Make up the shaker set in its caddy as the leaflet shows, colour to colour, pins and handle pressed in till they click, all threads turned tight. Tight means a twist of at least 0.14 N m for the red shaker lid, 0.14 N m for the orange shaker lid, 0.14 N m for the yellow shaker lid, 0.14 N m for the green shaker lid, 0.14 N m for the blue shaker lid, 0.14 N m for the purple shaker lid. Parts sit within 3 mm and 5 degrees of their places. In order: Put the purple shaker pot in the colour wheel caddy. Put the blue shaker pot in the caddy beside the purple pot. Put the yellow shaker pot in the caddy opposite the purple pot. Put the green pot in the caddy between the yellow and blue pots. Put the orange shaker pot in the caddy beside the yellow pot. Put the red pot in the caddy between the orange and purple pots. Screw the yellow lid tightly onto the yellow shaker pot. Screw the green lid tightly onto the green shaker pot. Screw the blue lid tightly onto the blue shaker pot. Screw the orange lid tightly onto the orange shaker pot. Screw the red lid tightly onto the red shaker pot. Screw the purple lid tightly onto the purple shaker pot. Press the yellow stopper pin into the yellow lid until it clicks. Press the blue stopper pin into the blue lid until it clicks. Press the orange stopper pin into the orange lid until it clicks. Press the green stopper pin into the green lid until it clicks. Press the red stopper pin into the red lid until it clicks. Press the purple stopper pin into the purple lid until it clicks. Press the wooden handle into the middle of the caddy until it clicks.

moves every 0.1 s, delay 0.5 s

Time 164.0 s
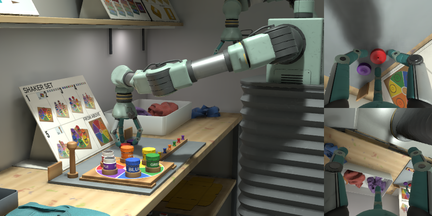C509 R577535774500600500451500413142t500418647i571541647m429541647e645457778 L467604684500600500437500423054t500535647i530482646m470482647e504539623

hold
hold
L501498498
L501498497
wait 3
Lt500495500i497502500m504502500
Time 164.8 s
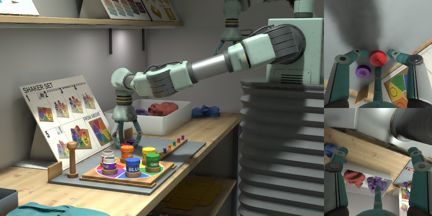C509 R577535774500600500451500413142t500418647i571541647m429541647e645457778 L467606684500600500437500423054t500535647i530482646m470482647e504540623

Lt500488500i490506500m510506500
Lm510506500
Lt500494500i495503500m504503500
Lt500497499i497502499m503502499
Lt500492497i491506496m510505496
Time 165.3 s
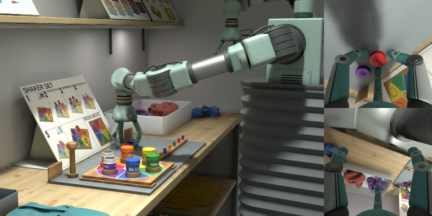C509 R577535774500600500451500413142t500418647i571541647m429541647e645457778 L467606683500600500437500423054t500535647i530482646m470482647e504540623

Lt500487494i485509492m516509492
Lt500486494i483510492m517510492
L501498499
L500493495500499500500
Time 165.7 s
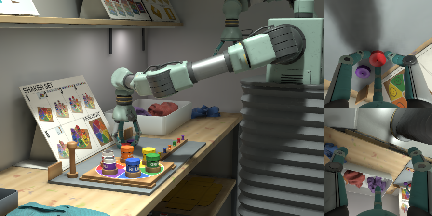C509 R577535774500600500451500413142t500418647i571541647m429541647e645457778 L467606683500600500437500423039t500526647i524486647m476486647e504540623

L500486489500497500500
L498480473500489500500m516509493
L497477458500481500500
L494477442500471500500
L494478434500465500500
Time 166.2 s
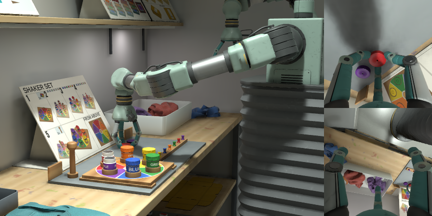C509 R577535774500600500451500413142t500418647i571541647m429541647e645457778 L467606683500600500437500423036t500524646i523486646m477487646e504540623

L493480430500461500500
L494481429500460500500
L494482430500460500500
L494483430500460500500
